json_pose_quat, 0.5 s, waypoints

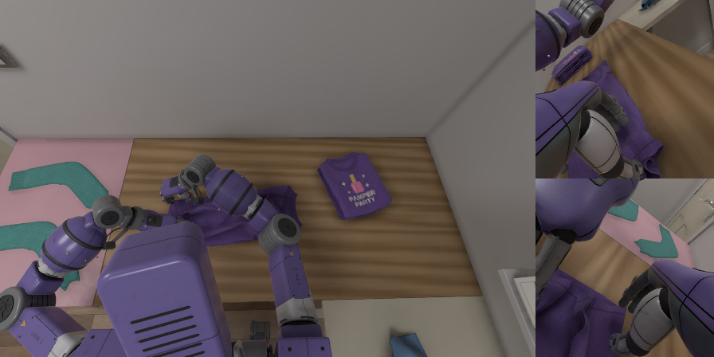R 554 174 48, 0 2 -100, 1 100 2, 38, tips 14 20 124, 21 74 126, 4 74 125, -13 74 121. L 428 174 53, 0 -7 -100, 0 100 -7, 52, tips 14 -14 125, 21 -80 126, 4 -81 126, -13 -81 122. Base. Camera 199 -102 903, 46 -3 -89, -1 -100 3
{"right": {"position": [0.554, 0.174, 0.048], "rotation": [0.002, 0.004, 1.000, 0.010], "gripper": 0.038, "thumb": [0.014, 0.020, 0.124], "index": [0.021, 0.074, 0.126], "middle": [0.004, 0.074, 0.125], "ring": [-0.013, 0.074, 0.121]}, "left": {"position": [0.428, 0.174, 0.053], "rotation": [0.002, -0.001, -0.999, 0.034], "gripper": 0.052, "thumb": [0.014, -0.014, 0.125], "index": [0.021, -0.080, 0.126], "middle": [0.004, -0.081, 0.126], "ring": [-0.013, -0.081, 0.122]}, "base": [0.000, 0.000, 0.000]}

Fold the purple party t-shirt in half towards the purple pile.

{"right": {"position": [0.559, 0.175, 0.018], "rotation": [0.001, -0.005, 1.000, 0.009], "thumb": [0.015, 0.020, 0.124], "middle": [0.004, 0.073, 0.125]}, "left": {"position": [0.428, 0.177, 0.019], "gripper": 0.051, "thumb": [0.015, -0.014, 0.125]}}
